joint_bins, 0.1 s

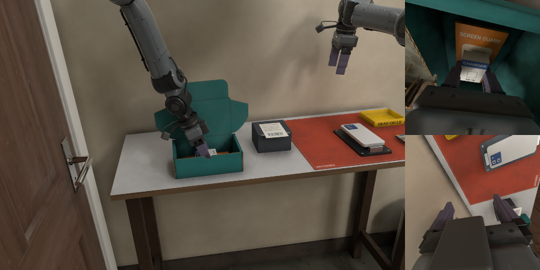R joints 14 -8 -14 83 17 -94 86, 513 -94 241, 4 12 -99, -100 -4 -5, 94. L joints 27 63 -104 83 -7 2 23, 203 374 40, 8 -34 -94, 97 23 0, 47. Torso joints 751. Base. Camera -739 235 565, 89 14 -43, 12 -99 -7

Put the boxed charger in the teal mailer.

128 128 128 128 128 128 128 255 128 128 128 128 128 128 128 169 128 128 128 128
